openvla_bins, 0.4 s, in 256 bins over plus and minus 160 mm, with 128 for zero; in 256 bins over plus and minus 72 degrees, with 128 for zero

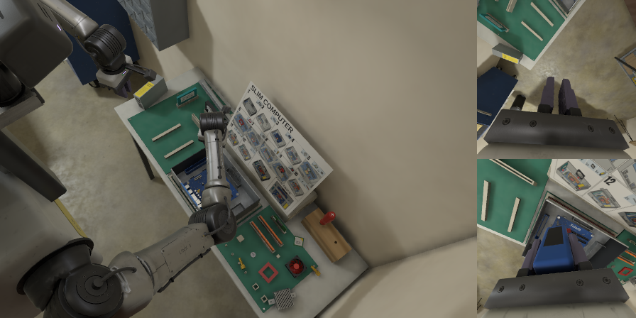R -88 -58 1185, -3 30 95, 97 26 -5, 42. L -338 -202 953, -8 44 89, -38 82 -43, 12. Base. Camera 1254, 8 -44 -90

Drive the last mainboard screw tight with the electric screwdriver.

75 160 104 127 131 134 87 128 128 128 128 128 128 32 128 128 128
